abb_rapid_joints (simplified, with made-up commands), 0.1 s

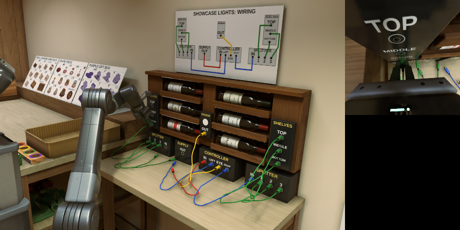R joints -41 47 45 -25 63 48, 709 372 943, 57 -1 -82, -1 -100 0, 12. Torso joints 250. Base. Camera -347 -797 1414, 70 66 -26, 69 -72 1
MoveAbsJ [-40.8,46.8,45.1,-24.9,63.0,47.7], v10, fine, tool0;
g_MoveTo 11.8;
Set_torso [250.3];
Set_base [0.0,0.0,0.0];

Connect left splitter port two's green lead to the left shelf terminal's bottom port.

MoveAbsJ [-40.7,46.9,45.1,-25.5,62.4,48.0], v30, fine, tool0;
g_MoveTo 29.7;
